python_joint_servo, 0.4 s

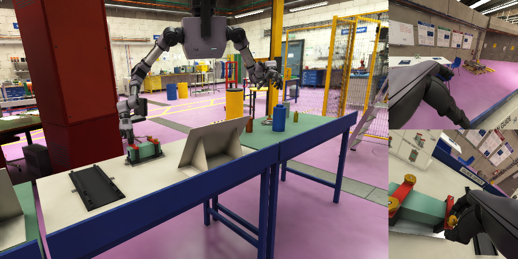R joints -28 45 89 62 -26 -25, 299 -518 126, 0 -1 -100, 98 19 0, 34, tips 15 22 124, 23 71 125, 5 71 125, -11 40 66, -27 38 59. L joints -18 30 132 29 -41 52, 459 262 427, 40 -63 -66, -92 -32 -24, 96, tips 15 12 123, 26 -105 124, 5 -106 125, -16 -106 122, -40 -102 103. Torso joints 764. Base. Camera 1669 -280 569, -95 11 -28, 12 99 -4
right.servo_j([-0.491, 0.779, 1.545, 1.079, -0.447, -0.442])
right.gripper.move(0.034)
right.move_thumb(0.015, 0.022, 0.124)
right.move_index(0.023, 0.071, 0.125)
right.move_middle(0.005, 0.071, 0.125)
right.move_ring(-0.011, 0.040, 0.066)
right.move_little(-0.027, 0.038, 0.059)
left.servo_j([-0.315, 0.527, 2.306, 0.501, -0.723, 0.903])
left.gripper.move(0.096)
left.move_thumb(0.015, 0.012, 0.123)
left.move_index(0.026, -0.105, 0.124)
left.move_middle(0.005, -0.106, 0.125)
left.move_ring(-0.016, -0.106, 0.122)
left.move_little(-0.040, -0.102, 0.103)
torso.move(0.764)
base.move(0.000, 0.000, 0.000)

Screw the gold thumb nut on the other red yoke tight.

right.servo_j([-0.249, 0.841, 1.284, 1.635, -0.955, -1.475])
right.move_index(0.022, 0.071, 0.125)
left.servo_j([-0.314, 0.528, 2.306, 0.501, -0.723, 0.904])
